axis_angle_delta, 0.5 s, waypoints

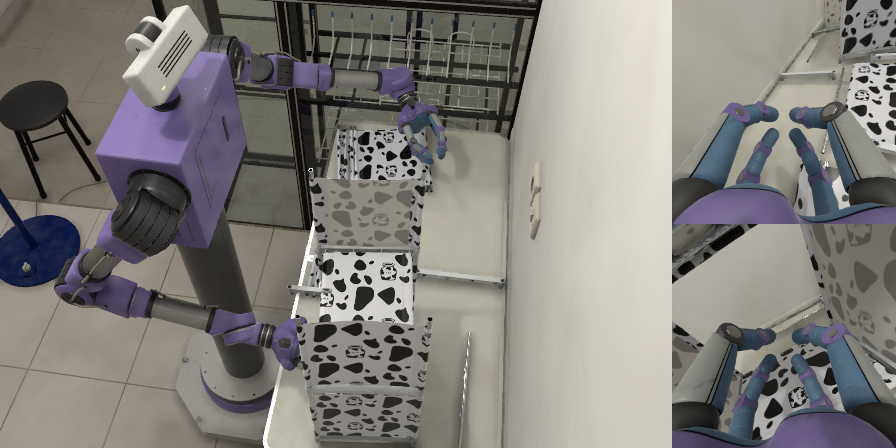R 442 -267 169, 99 -3 -16, -16 -29 -94, 40, tips 0 -30 179, 29 0 179, 0 29 179, -29 0 179. L 587 445 156, 52 -80 -29, -68 -59 43, 29, tips 0 24 179, 25 0 179, 0 -24 179, -25 0 179. Camera 632 -1008 1743, -15 58 -80, 98 19 -4

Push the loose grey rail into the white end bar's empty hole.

right position: 4.4 3.5 -5.9; rotation: -0.54 0.70 0.46 32.3; gripper: 3.9; thumb: 0.0 0.0 -0.1; index: 0.0 0.0 0.0; middle: 0.0 0.0 0.0; ring: 0.0 0.0 0.0
left position: 0.0 0.0 0.0; gripper: 2.9; thumb: 0.0 0.0 0.0; index: 0.0 0.0 0.0; middle: 0.0 0.0 0.0; ring: 0.0 0.0 0.0
